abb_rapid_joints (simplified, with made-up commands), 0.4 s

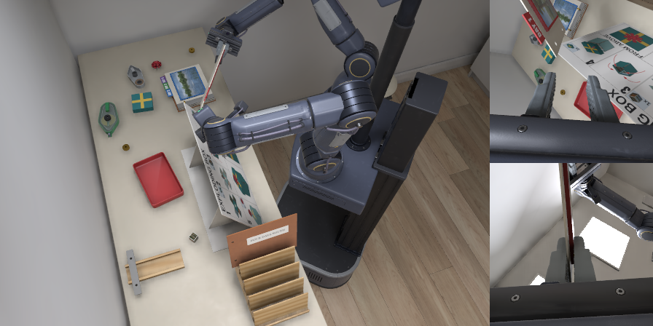R joints -7 50 9 85 83 95 -148, 452 84 394, -35 84 41, -92 -22 -33, 5. L joints 35 -12 -2 98 31 81 22, 362 341 398, 49 -55 -68, -72 18 -67, 34. Torso joints 580. Base. Camera -52 975 1394, 22 -47 -85, -90 -43 0
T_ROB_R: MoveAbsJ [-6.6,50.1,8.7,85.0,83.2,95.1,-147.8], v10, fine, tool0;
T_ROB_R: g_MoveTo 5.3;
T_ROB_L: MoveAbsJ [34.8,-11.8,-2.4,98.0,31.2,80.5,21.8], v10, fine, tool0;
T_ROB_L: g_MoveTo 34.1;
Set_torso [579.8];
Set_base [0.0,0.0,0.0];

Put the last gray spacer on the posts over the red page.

T_ROB_R: MoveAbsJ [3.1,57.6,7.4,83.8,88.8,97.2,-131.0], v300, fine, tool0;
T_ROB_R: g_MoveTo 0.2;
T_ROB_L: MoveAbsJ [36.2,0.5,-9.4,92.4,25.6,77.0,-14.9], v300, fine, tool0;
